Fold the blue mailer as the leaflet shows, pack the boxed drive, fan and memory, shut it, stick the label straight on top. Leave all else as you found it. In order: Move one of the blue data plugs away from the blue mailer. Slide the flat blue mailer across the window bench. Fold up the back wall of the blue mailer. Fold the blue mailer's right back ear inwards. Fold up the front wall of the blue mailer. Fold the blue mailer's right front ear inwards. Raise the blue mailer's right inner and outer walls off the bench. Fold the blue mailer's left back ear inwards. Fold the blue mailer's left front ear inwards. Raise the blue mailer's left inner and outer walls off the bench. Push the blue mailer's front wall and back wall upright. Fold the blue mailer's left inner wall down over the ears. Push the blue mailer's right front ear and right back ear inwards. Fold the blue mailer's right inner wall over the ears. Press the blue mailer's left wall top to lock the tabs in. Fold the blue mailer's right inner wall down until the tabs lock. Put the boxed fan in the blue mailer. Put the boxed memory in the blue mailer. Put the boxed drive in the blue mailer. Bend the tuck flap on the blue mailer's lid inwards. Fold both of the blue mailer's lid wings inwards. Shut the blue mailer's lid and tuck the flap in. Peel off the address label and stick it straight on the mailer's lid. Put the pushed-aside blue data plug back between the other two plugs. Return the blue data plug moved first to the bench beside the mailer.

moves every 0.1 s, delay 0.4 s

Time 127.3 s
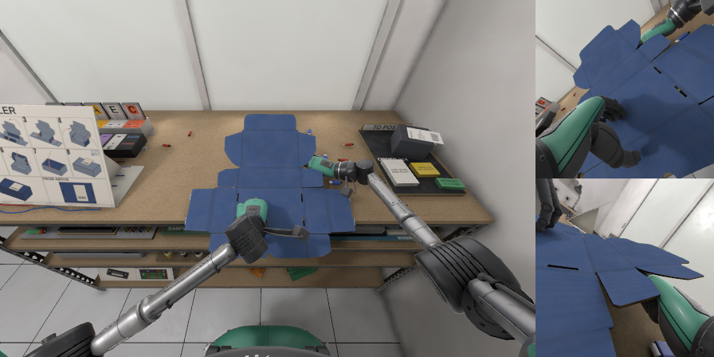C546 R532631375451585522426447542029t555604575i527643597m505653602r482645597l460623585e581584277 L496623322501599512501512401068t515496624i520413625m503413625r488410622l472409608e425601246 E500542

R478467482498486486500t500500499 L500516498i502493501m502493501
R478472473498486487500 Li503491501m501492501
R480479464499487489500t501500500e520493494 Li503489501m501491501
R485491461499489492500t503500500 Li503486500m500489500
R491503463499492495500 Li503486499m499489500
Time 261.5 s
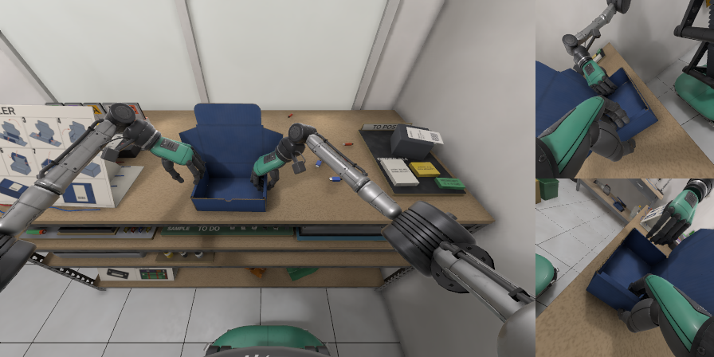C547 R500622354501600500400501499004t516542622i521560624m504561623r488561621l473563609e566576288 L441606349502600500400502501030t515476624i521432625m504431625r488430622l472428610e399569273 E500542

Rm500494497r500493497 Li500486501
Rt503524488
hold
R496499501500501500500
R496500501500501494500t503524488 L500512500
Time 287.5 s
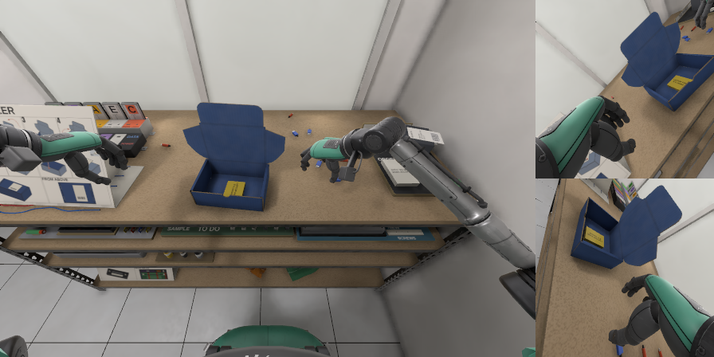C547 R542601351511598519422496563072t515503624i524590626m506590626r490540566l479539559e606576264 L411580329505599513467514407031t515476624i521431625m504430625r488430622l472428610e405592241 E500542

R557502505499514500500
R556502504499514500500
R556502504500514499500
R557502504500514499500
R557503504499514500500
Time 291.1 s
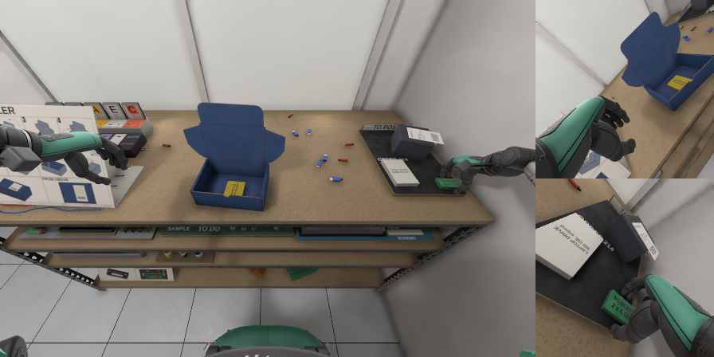C547 R656620360521598500507499600057t515511625i523584626m506583626r490540566l478539560e616566258 L411580329505599513467514407031t515476624i521431625m504430625r488430622l472428610e405592241 E500542

Rt500504500i500495500m500494500
Rt500504500i500495500m500494500
Rt500504500i500495500m500494500
Rt500504500i500494500m500494500
Rt500499500i500494500m500499499
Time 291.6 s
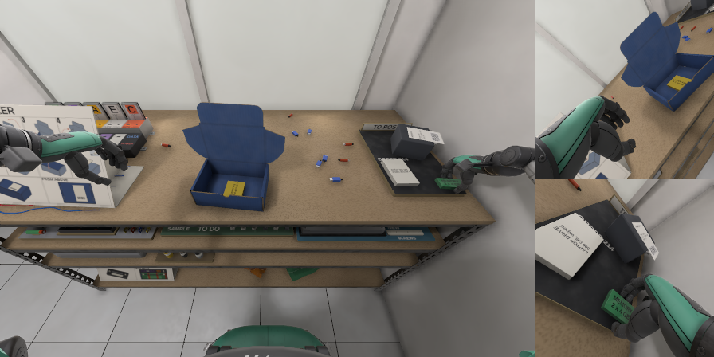C547 R655620360520598499507499600046t515516625i523579626m506575626r490540566l478539560e616566258 L411580329505599513467514407031t515476624i521431625m504430625r488430622l472428610e405592241 E500542

Ri500494500
Rt500503500i500499500m500497499
Rt500511498i500498499m500494499r500500498l501500499
Rt501517497i500495498m500492498r500500497l501500497
Rt501519496i499493498m500491497r500500497
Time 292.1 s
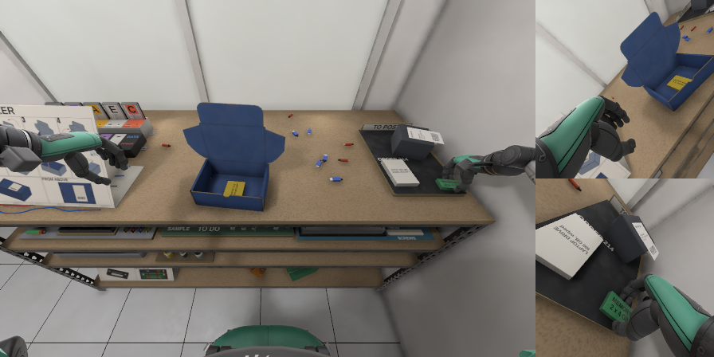C547 R655619360521598499507499600038t515518625i523570626m506570626r490540566l478539560e616566258 L411580329505599513467514407031t515476624i521431625m504430625r488430622l472428610e405592241 E500542

Ri499492498r500500497l501500497
R500498500m499490497r500500497
R500491500r500500497l500500498
R499483500500499500500r500500497l500500498
R495479499500498500500
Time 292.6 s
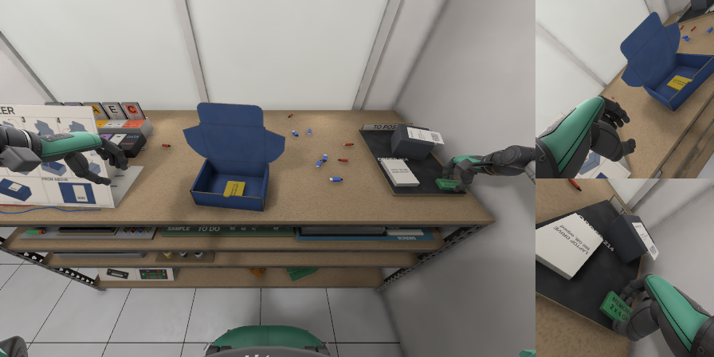C547 R655620360521598499507499600034t515520624i523570625m507569625r490540563l479539557e616566258 L411580329505599513467514407031t515476624i521431625m504430625r488430622l472428610e405592241 E500542

R489479498500497501500r500501497l500501498
R472481496500493502500
R455484494500489502500e511493479
R446486494501487502500r499501499l500501499
R444488495501487502500
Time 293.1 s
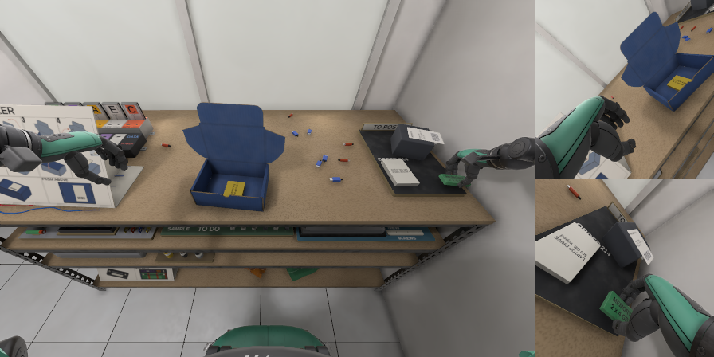C547 R654613360521598500505499600034t515520624i523569625m506569626r491540559l479539554e618564257 L411580329505599513467514407031t515476624i521431625m504430625r488430622l472428610e405592241 E500542

R443490496500486501500
R443492496500486501500r500501499l500501499
R443494496500486501500
R443495496500486500500
R443497496500486500500
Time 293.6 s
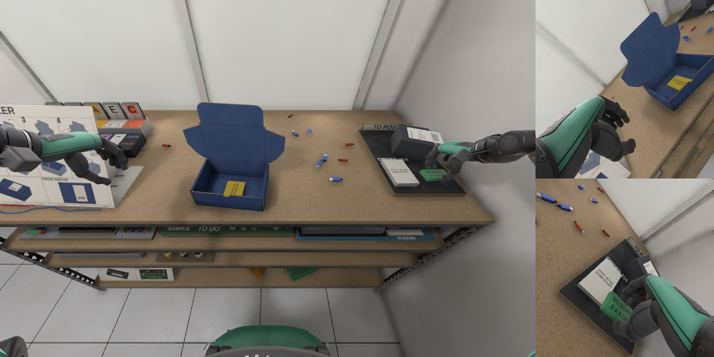C547 R629605357518598505484498599034t515520624i523569625m506569626r490541557l478541552e622561248 L411580329505599513467514407031t515476624i521431625m504430625r488430622l472428610e405592241 E500542

R443497496500486500500
R443498495500486500500
R442498495500486500500
R443498495500486500500
R443497494500486500500
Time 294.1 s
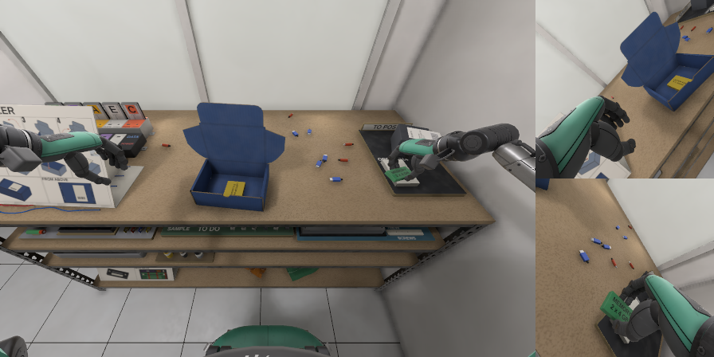C547 R598603355517598509459498591034t515520624i523569625m506568626r490542556l478542551e622563247 L411580329505599513467514407031t515476624i521431625m504430625r488430622l472428610e405592241 E500542

R443497494500486500500
R443497494500486500500
R443496495500486500500
R444495495500487500500
R443494495500487501500
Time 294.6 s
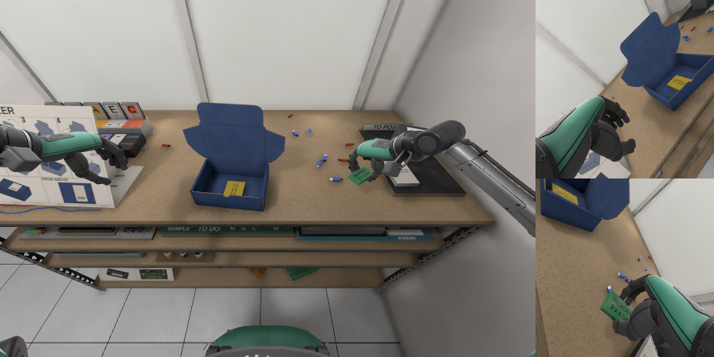C547 R568601351515598513437499578034t515520624i523569625m506568626r490542556l478542551e616569254 L411580329505599513467514407031t515476624i521431625m504430625r488430622l472428610e405592241 E500542

R443494496500486501500
R443493498500486500500
R444493499501486500500
R444493500501486500500
R443494502501487500500
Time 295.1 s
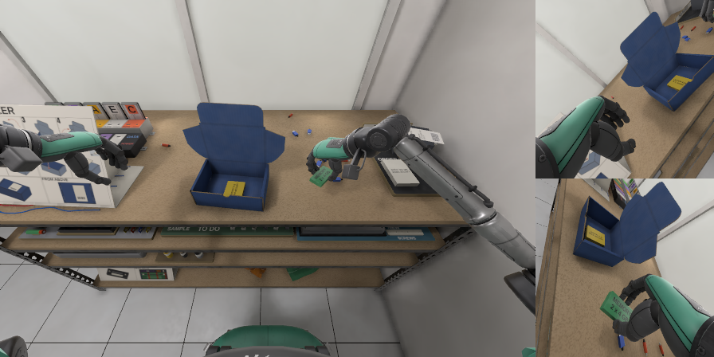C547 R537599349511598517420499560034t515520624i523569625m506568626r490542556l478542551e605575265 L411580329505599513467514407031t515476624i521431625m504430625r488430622l472428610e405592241 E500542

R443495504500487500500
R443497504500486500500
R444499505501486500500
R445502507501487500500
R447506508500488500500
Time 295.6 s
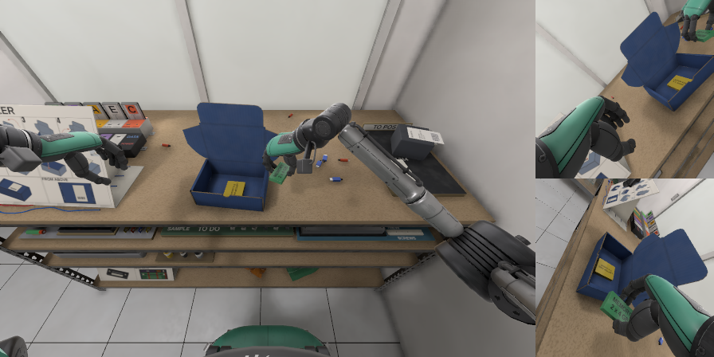C547 R507596349508598520408499538034t515520624i523569625m506568626r490542556l478542551e588577279 L411580329505599513467514407031t515476624i521431625m504430625r488430622l472428610e405592241 E500542

R453509507500489501500
R472507504500493501500
hold
hold
hold
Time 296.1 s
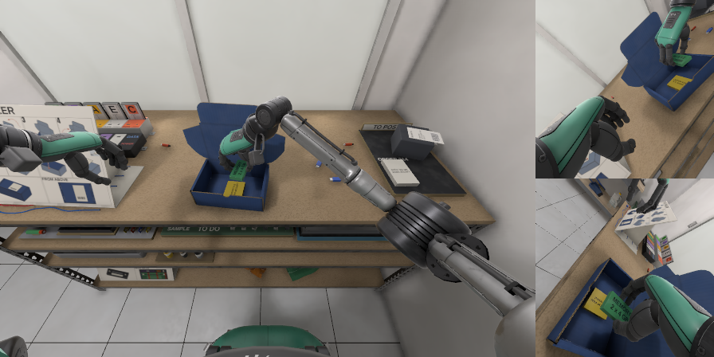C547 R478597352504598521401501515034t515520624i523569625m506568626r490542556l478542551e564573290 L411580329505599513467514407031t515476624i521431625m504430625r488430622l472428610e405592241 E500542

Ri499493499m500490496r500501499
hold
R500506501
R501517501
R501529500
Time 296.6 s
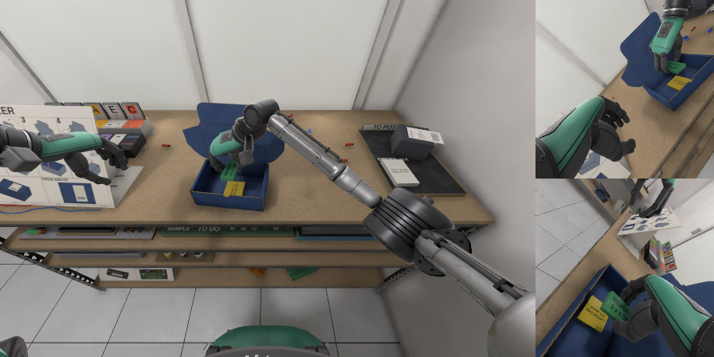C547 R473599353502598521401500510034t515520624i523569625m506568625r490542556l478542551e558571291 L411580329505599513467514407031t515476624i521431625m504430625r488430622l472428610e405592241 E500542

R501535500
R500533500
R500527500
R500519499
R500511499
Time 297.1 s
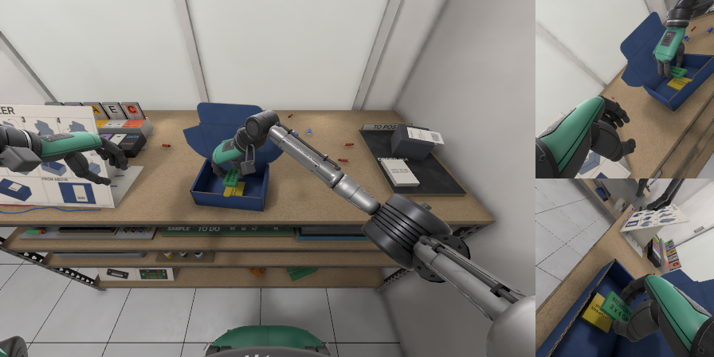C547 R473607353502598521401500511034t515520624i523569625m506568625r490543556l478542551e558574290 L411580329505599513467514407031t515476624i521431625m504430625r488430622l472428610e405592241 E500542

R500506500
hold
hold
hold
R500501500
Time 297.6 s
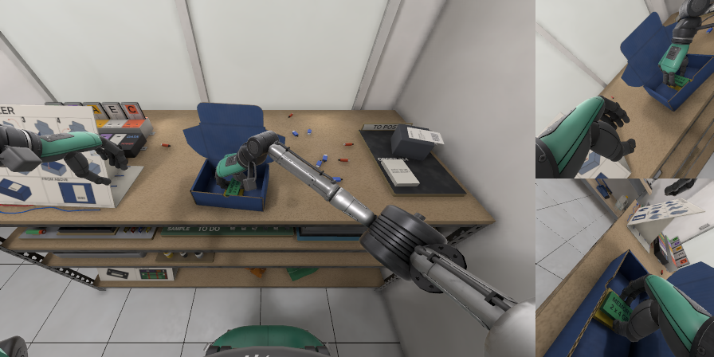C547 R473619353502598521401500511034t515520624i523569625m506568625r490543556l478542551e557578287 L411580329505599513467514407031t515476624i521431625m504430625r488430622l472428610e405592241 E500542

R500503500
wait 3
Rt500509498i500497499m500495498
R500501499t501500500i500500501m500499500
R500500499t500499500i500501500m500501500
R501497500t500499500i500502500m500502500
R501486500t500499500i500503500m500502500
R500472500t500498500i500503500m500503500
R500462500t500493500i500509500m500510500r500499504l501498502
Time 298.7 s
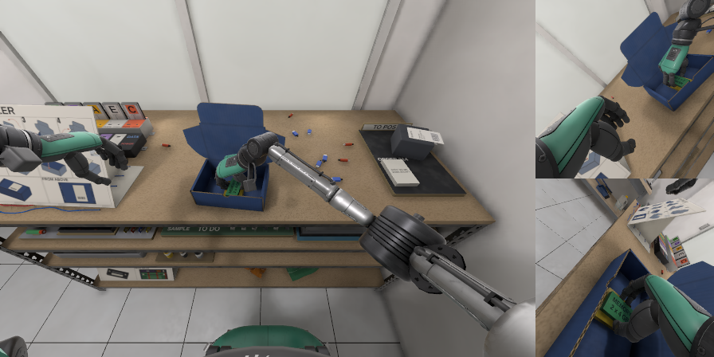C547 R473619353502598521401500511035t515519624i523570626m506569625r490543556l478542551e557578287 L411580329505599513467514407031t515476624i521431625m504430625r488430622l472428610e405592241 E500542

R502459499500501500500t500488500i500514500m500515500r500499503l500499503
R512467497500507501500t500485500i500517500m500517500r500498506l500498506
R523479495501513502500t500484500i500517500m500517500r500499504l500499504
R532490492501517503500t500485499i500512500m500516500
R536493491501519503500t500492500i500509500r500500502l501500502
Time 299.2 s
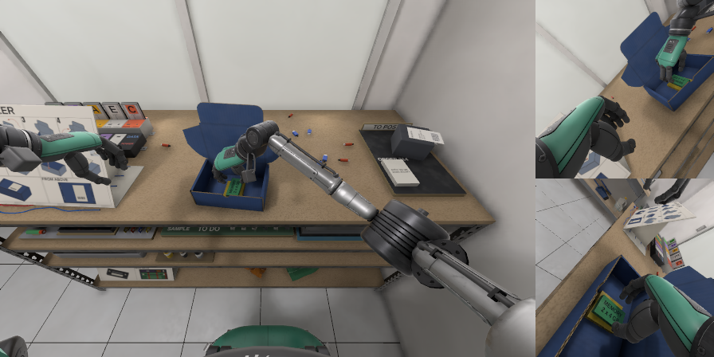C547 R473609353502598521401500511045t515515624i523575626m506574625r490542557l478541552e558575289 L411580329505599513467514407031t515476624i521431625m504430625r488430622l472428610e405592241 E500542

R537496491500520502500r500500502
R537498491500520502500r500500502e531508484
R536501492500519502500r500500502l500500502
R536502493500519502500
R536502495499520501500
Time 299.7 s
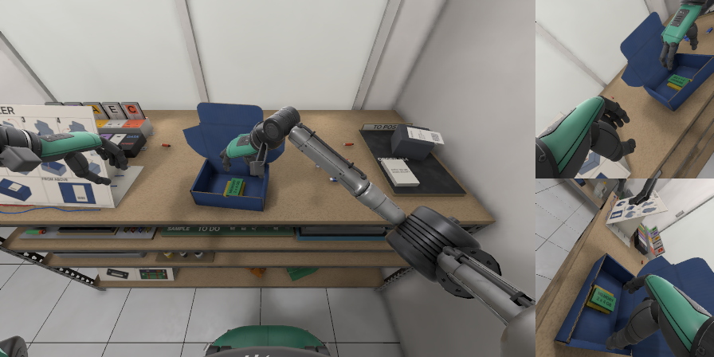C547 R486598350503597522406495534093t515492624i523599626m506600626r490541563l478539557e571578285 L411580329505599513467514407031t515476624i521431625m504430625r488430622l472428610e405592241 E500542

R536503496499520501500
R536504497499519502500
R535505498499519502500
R535504500499520501500
R534504502499520501500
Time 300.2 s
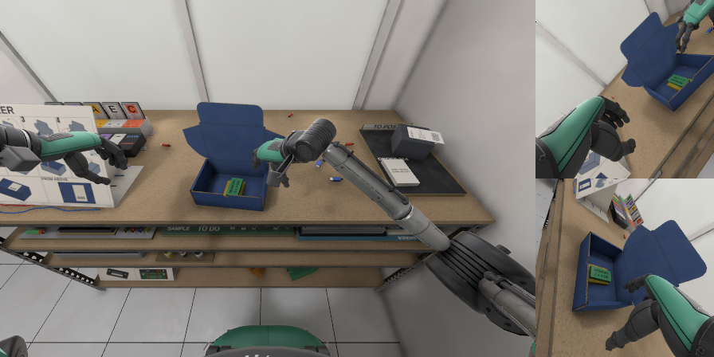C547 R505598346506598520425491565094t515492624i523601626m506602625r490541565l479539560e585582276 L411579329505599513467514407031t515476624i521431625m504430625r488430622l472428610e405592241 E500542

R534504503499519501500
R534503505499519502500
R533503506499520502500
R532503507499520502500
R532502508499519502500
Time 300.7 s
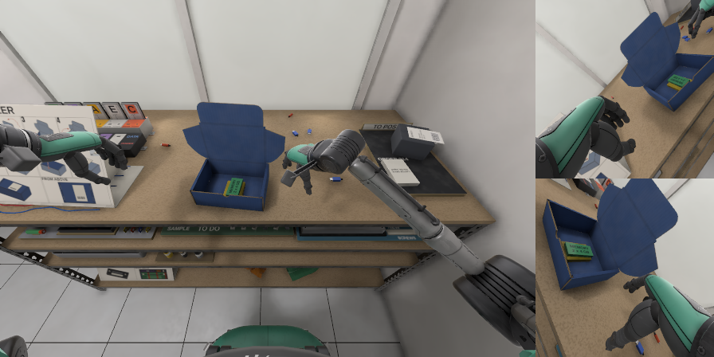C547 R524600346509598516453490588094t515492624i523601626m506602625r490541565l479539560e594584267 L411579329505599513467514407031t515476624i521431625m504430625r488430622l472428610e405592241 E500542

R532502509499519502500
R532502510499520502500
R531501510499520502500
R531501511500519501500
R531501511500519501500
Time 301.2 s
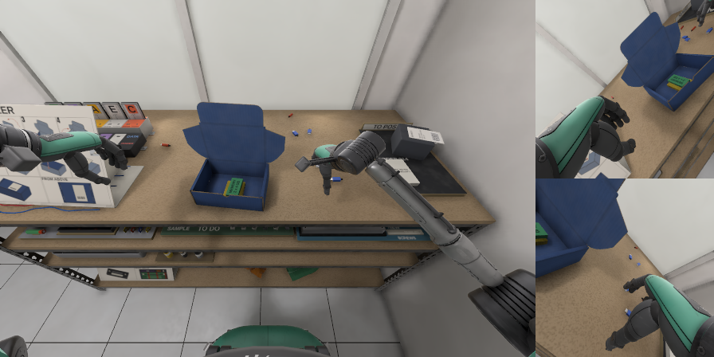C547 R542602349509599511488490599094t515492624i523601626m506602625r490541565l479539560e597585262 L411579329505599513467514407031t515476624i521431625m504430625r488430622l472428610e405592241 E500542

R531501511500520502500
R531500511500520502500
R531501511500519502500e499496507
R531501511500519502500
R532501510500520502500
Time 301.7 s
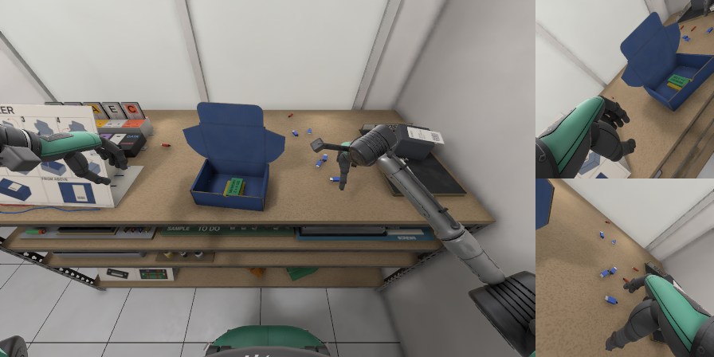C547 R559603355508599507524492597094t515492624i523601626m506602625r490541565l479539560e597585263 L411579329505599513467514407031t515476624i521431625m504430625r488430622l472428610e405592241 E500542

R531501510499520502500
R531502510499519501500
R532502509500519501500
R532503508500519501500
R532503508500520501500
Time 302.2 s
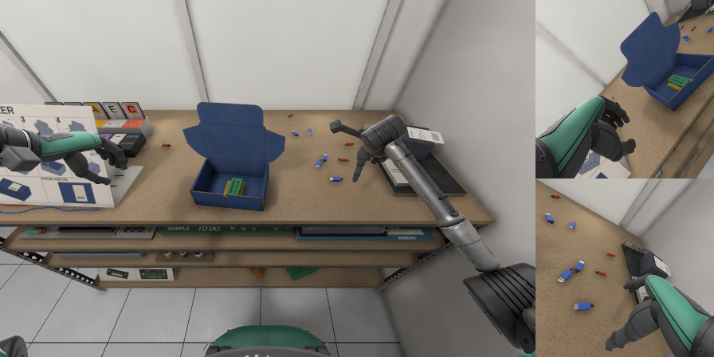C547 R575603361505600504558494582094t515492624i523601626m506602625r490541565l479539560e595584266 L411579329505599513467514407031t515476624i521431625m504430625r488430622l472428610e405592241 E500542

R532503508500520501500
R531503508500520501500
R531503508500519501500
R532502508500519501500
R532502508500520501500
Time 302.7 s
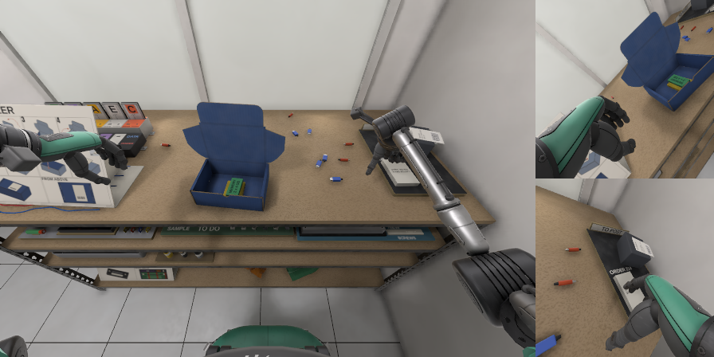C547 R592605366503600501583497556094t515492624i523601626m506602625r490541565l479539560e592582272 L411579329505599513467514407031t515476624i521431625m504430625r488430622l472428610e405592241 E500542

R530501509500519500500
R525501508500516500500
R518500506500512500500
R510500503500507500500
hold
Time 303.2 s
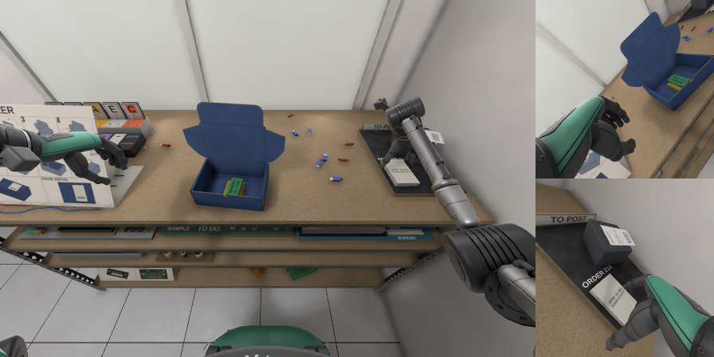C547 R610606370500600501598500522094t515492624i523601626m506602625r490541565l479539560e588575280 L411579329505599513467514407031t515476624i521431625m504430625r488430622l472428610e405592241 E500542

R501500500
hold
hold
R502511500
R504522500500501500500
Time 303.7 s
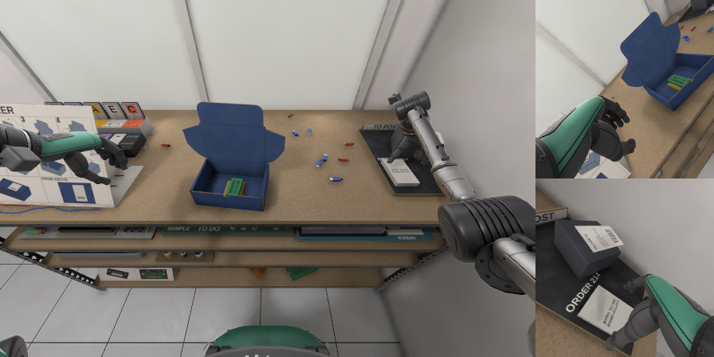C547 R618607373500600500600500503094t515492624i523601626m506602625r490541565l479539560e586568287 L411579329505599513467514407031t515476624i521431625m504430625r488430622l472428610e405592241 E500542

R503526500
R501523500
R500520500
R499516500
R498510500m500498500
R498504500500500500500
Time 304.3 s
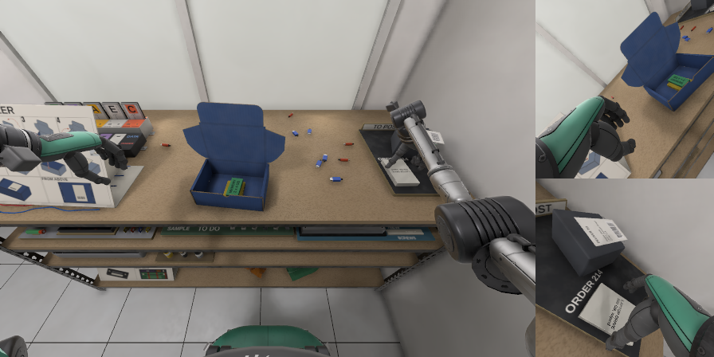C547 R619614374500600500600500503094t515492624i523601626m506602625r490541565l479539560e584569287 L411579329505599513467514407031t515476624i521431625m504430625r488430622l472428610e405592241 E500542

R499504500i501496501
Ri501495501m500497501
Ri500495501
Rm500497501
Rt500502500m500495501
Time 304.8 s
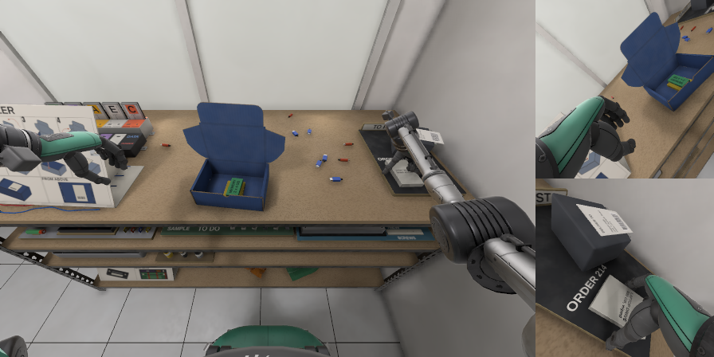C547 R620620374501600501600499502096t515492624i523604625m506603625r490541565l479539560e583569288 L411579329505599513467514407031t515476624i521431625m504430625r488430622l472428610e405592241 E500542

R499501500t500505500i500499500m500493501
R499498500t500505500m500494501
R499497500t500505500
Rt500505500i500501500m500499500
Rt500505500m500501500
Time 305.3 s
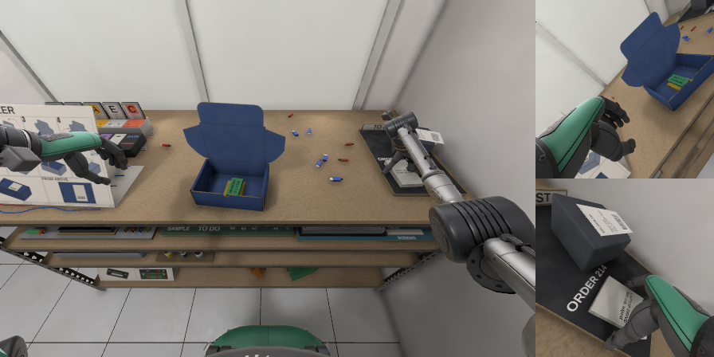C547 R620620374502600501600498502094t515493624i524601625m506603625r490541565l479539560e583569288 L411579329505599513467514407031t515476624i521431625m504430625r488430622l472428610e405592241 E500542

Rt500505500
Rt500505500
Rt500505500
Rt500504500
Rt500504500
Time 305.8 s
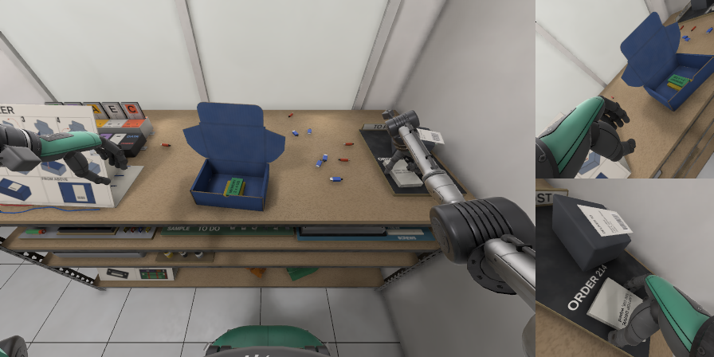C547 R619619374500600500600500503083t515502624i524601625m506599625r490541565l479539560e583569287 L411579329505599513467514407031t515476624i521431625m504430625r488430622l472428610e405592241 E500542

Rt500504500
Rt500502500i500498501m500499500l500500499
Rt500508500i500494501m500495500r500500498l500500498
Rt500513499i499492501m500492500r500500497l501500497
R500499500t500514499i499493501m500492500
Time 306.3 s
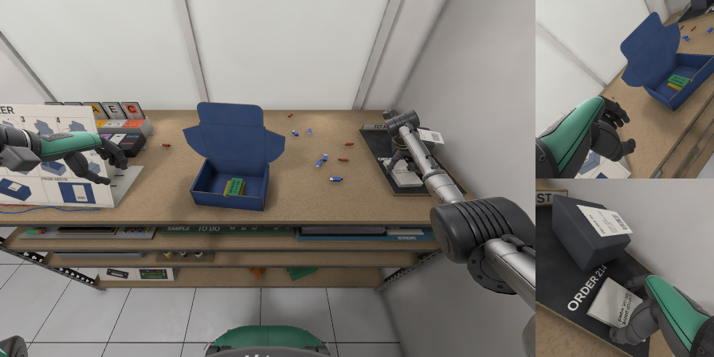C547 R619619374500600500600500502077t515508624i524601625m506600626r490541565l479539560e583569287 L411579329505599513467514407031t515476624i521431625m504430625r488430622l472428610e405592241 E500542

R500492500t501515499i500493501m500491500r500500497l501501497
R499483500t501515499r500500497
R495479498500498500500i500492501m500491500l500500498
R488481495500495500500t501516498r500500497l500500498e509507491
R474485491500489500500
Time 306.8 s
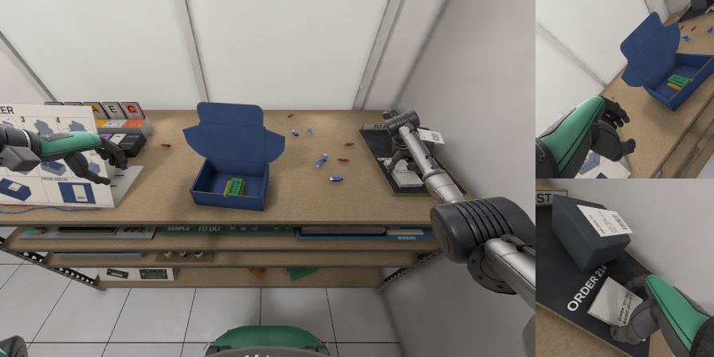C547 R619619374500600500600500502072t515511624i523598626m506598625r490541563l479539557e583569287 L411579329505599513467514407031t515476624i521431625m504430625r488430622l472428610e405592241 E500542

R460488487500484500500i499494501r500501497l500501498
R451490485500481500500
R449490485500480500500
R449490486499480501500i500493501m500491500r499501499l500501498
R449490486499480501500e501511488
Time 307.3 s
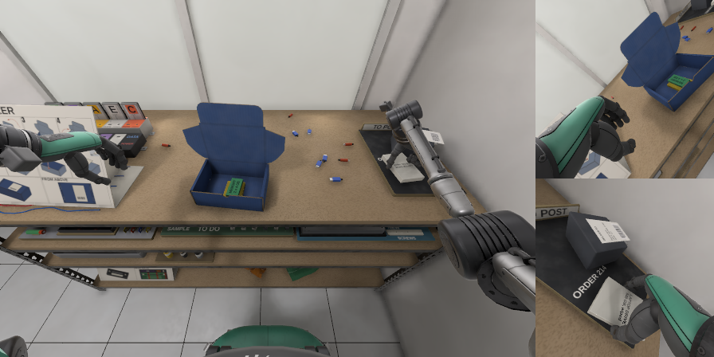C547 R611610371500600501599500514071t516511624i524597626m506597625r490541558l479540553e587573283 L411580329505599513467514407031t515476624i521431625m504430625r488430622l472428610e405592241 E500542

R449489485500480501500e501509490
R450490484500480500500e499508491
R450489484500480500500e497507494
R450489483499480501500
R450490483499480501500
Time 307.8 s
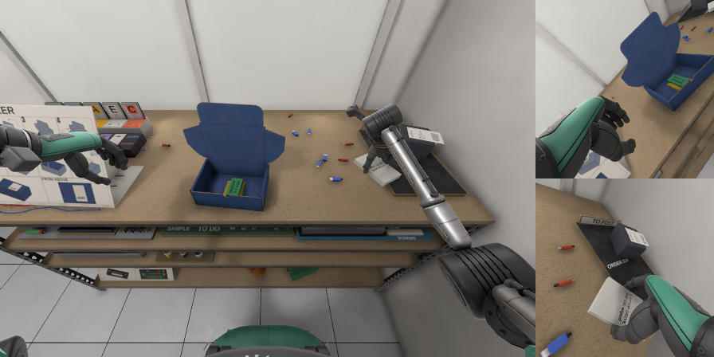C547 R584605363501600501587499548071t516511624i524597626m506597625r490542556l478542551e588583273 L411580329505599513467514407031t515476624i521431625m504430625r488430622l472428610e405592241 E500542

R450489485500480500500
R449489485500480500500
R449489486500480501500
R448489487499481501500
R447489489499481500500e484498511
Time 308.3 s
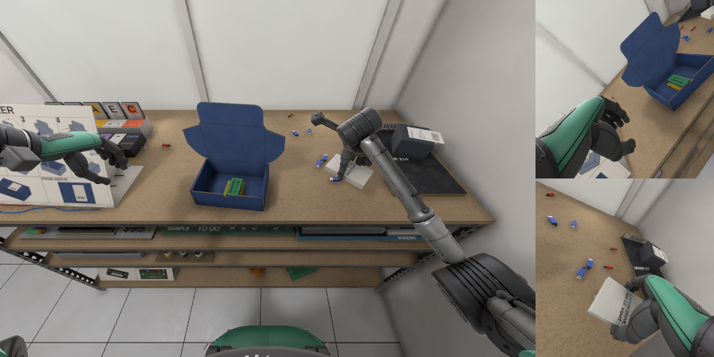C547 R558600353501600501564499577071t516511624i524597626m506597625r490542556l478542551e586587270 L411579329505599513467514407031t515476624i521431625m504430625r488430622l472428610e405592241 E500542

R445490491500480500500e482496513
R445490494500480501500e479496513
R444490495500481501500e475495514
R446489497500482501500t500515499r500501499e474493515
R456492499500486501500e482491514
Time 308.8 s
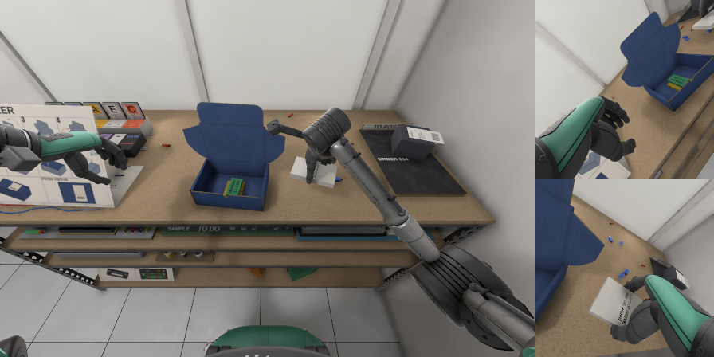C547 R530594346501600500532499595071t516511624i524597626m506597625r490542556l478542551e579588273 L411579329505599513467514407031t515476624i521431625m504430625r488430622l472428610e405592241 E500542

R470494500500490501500e493489513
R486497500e500492508
R497499500
hold
hold
